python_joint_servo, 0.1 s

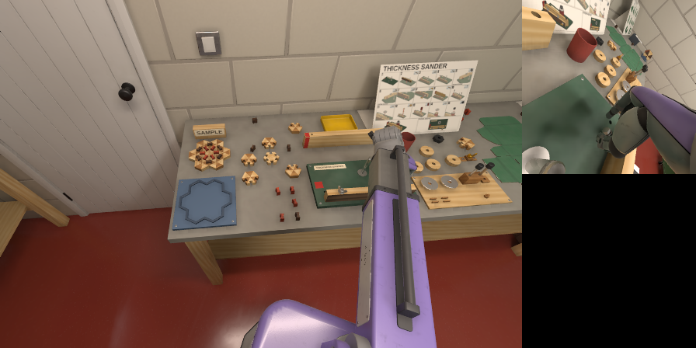R joints -1 85 128 -36 -73 64, 706 -91 58, -10 -6 -99, 51 -86 0, 14, tips 15 24 122, 15 71 123, 6 36 87, -9 31 78, -18 32 70. Torso joints 649. Base. Camera 27 196 781, 57 20 -80, 33 -94 0
arm.servo_j([-0.013, 1.489, 0.128, -0.634, -1.282, 1.125])
arm.gripper.move(0.014)
arm.move_thumb(0.015, 0.024, 0.122)
arm.move_index(0.015, 0.071, 0.123)
arm.move_middle(0.006, 0.036, 0.087)
arm.move_ring(-0.009, 0.031, 0.078)
arm.move_little(-0.018, 0.032, 0.070)
torso.move(0.649)
base.move(0.000, 0.000, 0.000)

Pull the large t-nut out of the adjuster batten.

arm.servo_j([-0.013, 1.514, 0.127, -0.630, -1.302, 1.110])
arm.move_thumb(0.015, 0.025, 0.121)
arm.move_little(-0.018, 0.032, 0.071)
